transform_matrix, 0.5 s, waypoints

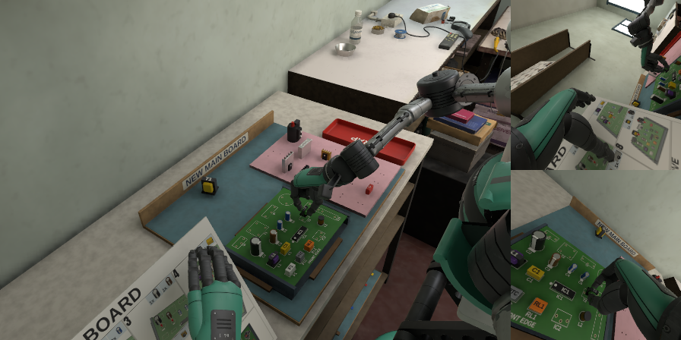R 439 -9 78, 3 0 -100, 100 -1 3, 3, tips 15 34 124, 16 59 125, 7 45 63, -10 43 56, -22 42 51. L 396 363 220, 74 -33 -59, -27 65 -71, 96, tips 15 12 123, 21 -106 124, 4 -106 125, -13 -107 122, -28 -104 102. Base. Camera 106 604 765, 48 -61 -63, -80 -60 -3
right matrix: 0.015 0.999 0.029 0.439 1.000 -0.015 -0.001 -0.009 0.000 0.029 -1.000 0.078; gripper: 0.003; thumb: 0.015 0.034 0.124; index: 0.016 0.059 0.125; middle: 0.007 0.045 0.063; ring: -0.010 0.043 0.056; little: -0.022 0.042 0.051
left matrix: -0.619 -0.266 0.739 0.396 -0.679 0.654 -0.334 0.363 -0.394 -0.708 -0.586 0.220; gripper: 0.096; thumb: 0.015 0.012 0.123; index: 0.021 -0.106 0.124; middle: 0.004 -0.106 0.125; ring: -0.013 -0.107 0.122; little: -0.028 -0.104 0.102
base: 0.000 0.000 0.000

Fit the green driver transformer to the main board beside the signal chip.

right matrix: 0.037 0.999 0.029 0.439 0.999 -0.037 0.007 -0.011 0.008 0.029 -1.000 0.070; gripper: 0.000; thumb: 0.017 0.051 0.118; index: 0.019 0.042 0.118; little: -0.021 0.041 0.051
left matrix: -0.619 -0.266 0.739 0.396 -0.679 0.654 -0.334 0.363 -0.395 -0.708 -0.586 0.220
